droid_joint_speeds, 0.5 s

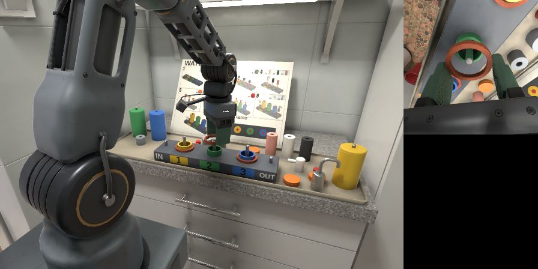R joints 13 14 115 0 51 -143, 445 -86 94, 0 0 -100, 76 65 0, 56. Torso joints 404. Camera -133 -261 364, 85 33 -40, 36 -93 -2

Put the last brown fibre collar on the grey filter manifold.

[0.00, 0.09, 0.05, 0.00, -0.14, 0.00, 0.43, 0.000]
